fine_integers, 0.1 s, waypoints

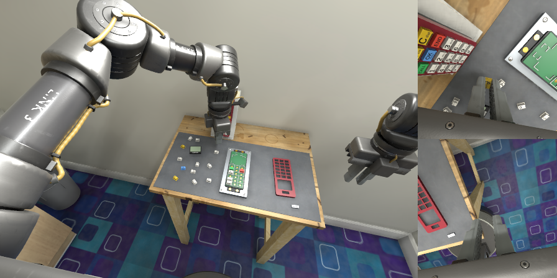R 447 -318 111, 0 0 -100, -13 -99 0, 18. L 586 57 44, 1 0 -100, -93 -36 -1, 9. Base. Camera 129 13 541, 67 11 -73, 17 -99 0
44681,-31815,11070,-31322,2051,54,1808,58637,5685,4436,-25910,17716,-96,860,0,0,0

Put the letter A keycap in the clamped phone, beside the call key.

44692,-31825,11049,-31342,2150,17,1808,56784,4453,5356,-29695,10223,-59,823,104,0,1
